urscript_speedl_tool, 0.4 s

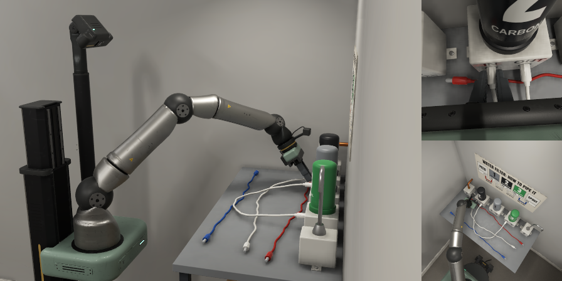R 346 543 1604, 55 82 -17, -28 -1 -96, 13. Base. Camera 593, 0 25 97, 100 0 0

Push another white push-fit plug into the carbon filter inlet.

speedl(in_tool([-0.025, 0.000, -0.018, 0.00, 0.00, 0.00]), a=5)
rq_move(254)
set_base([0.002, 0.000, -0.002])
